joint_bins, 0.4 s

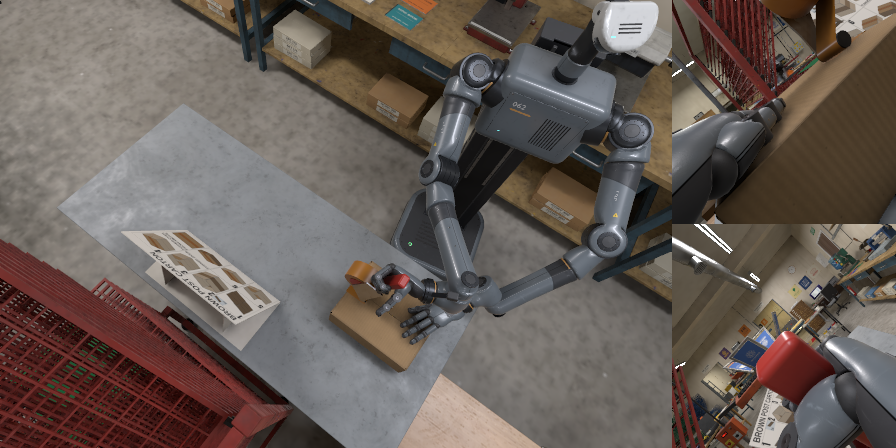R joints 59 5 -22 50 114 104 -16, 741 -231 353, 78 -62 -1, -62 -78 8, 26, tips 17 -8 123, 24 34 75, 6 34 76, -12 31 74. L joints 54 29 -85 56 -63 -7 140, 669 -38 52, 35 -26 -90, -73 54 -43, 27, tips 58 -103 74, 33 -142 98, 6 -152 102, -22 -143 98. Torso joints 739. Base. Camera 1035 -256 1299, -40 -12 -91, -42 90 7

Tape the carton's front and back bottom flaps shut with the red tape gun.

145 115 134 98 126 126 141 65 128 128 128 128 128 128 128 128 128 128 128 128 128 128 127 128 129 128 128 65 129 128 128 128 127 125 128 127 127 127 127 127 128 128 128 128
